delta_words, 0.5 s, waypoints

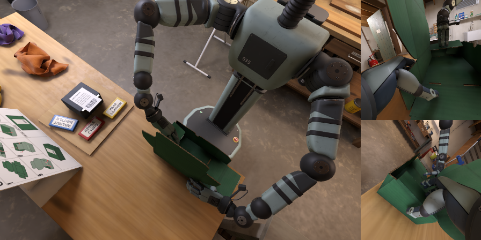R 30 739 288, 10 98 -16, 78 -18 -60, 74, tips 13 5 104, 20 91 104, 3 93 105, -10 70 102. L 168 778 110, -26 67 69, 94 35 1, 75, tips 16 3 104, 17 -81 106, 3 -89 105, -11 -90 102. Base. Camera 805, 10 89 44, 99 -11 0

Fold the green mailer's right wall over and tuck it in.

R left 1 down 9 away 2 tipaway 3 cw 1 tipleft 3 close 1t500500500i500502500m500500500r500496501 L down 6 away 3 tipleft 1 close 1t489502498i502506501m500500500r500500500 B500500500
